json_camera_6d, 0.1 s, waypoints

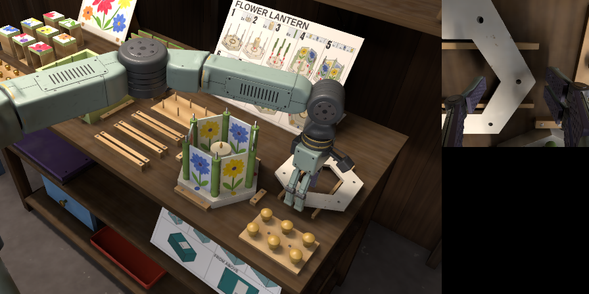R 191 102 928, -4 77 64, -62 48 -62, 76. Camera 701, 4 -77 -64
{"arm": {"position": [0.191, 0.102, 0.928], "rotation": [0.786, 0.420, -0.453, -0.616, 0.483, -0.622], "gripper": 0.076}}

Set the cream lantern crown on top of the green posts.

{"arm": {"position": [0.191, 0.114, 0.938], "rotation": [0.787, 0.418, -0.454, -0.616, 0.484, -0.622], "gripper": 0.076}}
